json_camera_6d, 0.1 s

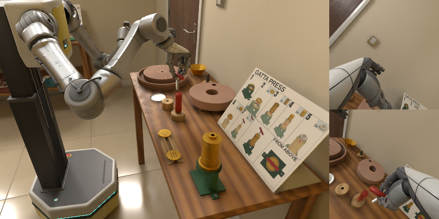R 54 -149 992, 0 85 53, 90 -23 37, 10, tips 16 36 134, 26 61 136, 6 63 135, -11 46 60. L 2 -364 1204, 68 50 -54, -73 57 -39, 104, tips 9 10 133, 25 -112 135, 6 -113 135, -11 -113 131. Base. Camera 646, 0 -85 -52
{"right": {"position": [0.054, -0.149, 0.992], "rotation": [-0.441, -0.476, 0.761, 0.898, -0.234, 0.373], "gripper": 0.010, "thumb": [0.016, 0.036, 0.134], "index": [0.026, 0.061, 0.136], "middle": [0.006, 0.063, 0.135], "ring": [-0.011, 0.046, 0.060]}, "left": {"position": [0.002, -0.364, 1.204], "rotation": [-0.113, -0.656, -0.746, -0.727, 0.567, -0.388], "gripper": 0.104, "thumb": [0.009, 0.010, 0.133], "index": [0.025, -0.112, 0.135], "middle": [0.006, -0.113, 0.135], "ring": [-0.011, -0.113, 0.131]}, "base": [0.000, 0.000, 0.000]}

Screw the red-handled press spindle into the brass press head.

{"right": {"position": [0.068, -0.128, 0.941], "rotation": [-0.413, -0.475, 0.777, 0.911, -0.219, 0.350], "gripper": 0.000, "thumb": [0.017, 0.058, 0.126], "index": [0.024, 0.050, 0.131], "middle": [0.006, 0.053, 0.130], "ring": [-0.011, 0.045, 0.061]}, "left": {"position": [0.002, -0.364, 1.205], "rotation": [-0.113, -0.656, -0.746, -0.727, 0.567, -0.388], "gripper": 0.104, "thumb": [0.009, 0.010, 0.133], "index": [0.025, -0.112, 0.135], "middle": [0.006, -0.113, 0.135], "ring": [-0.011, -0.113, 0.131]}, "base": [0.000, 0.000, -0.001]}
